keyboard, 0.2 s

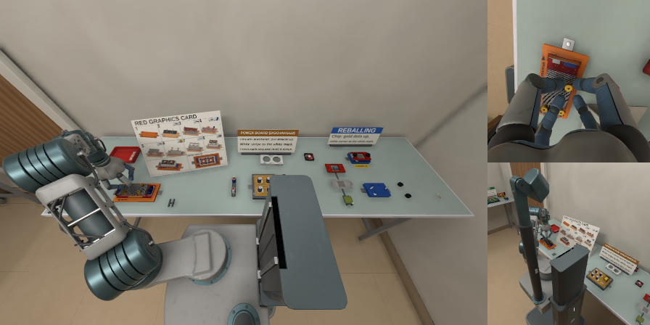R -569 676 409, 0 100 0, 50 0 86, 28, tips 0 -23 157, 24 0 158, 0 23 157, -23 0 157. Base. Head -90 52. Camera 746, 0 79 62, 100 0 0

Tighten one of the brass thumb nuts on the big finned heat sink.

> r9
